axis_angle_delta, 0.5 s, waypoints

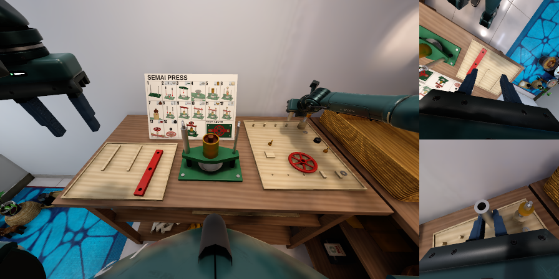R 735 -390 110, 75 -13 -65, -16 -99 1, 19. L 328 272 300, 1 1 -100, -31 95 0, 51. Base. Head 2 42. Camera 113 2 466, 74 2 -67, 3 -100 0

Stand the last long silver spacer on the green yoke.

right position: -12.3 10.6 10.2; rotation: -0.02 0.01 1.00 7.3; gripper: 0.0
left position: 0.0 0.0 0.0
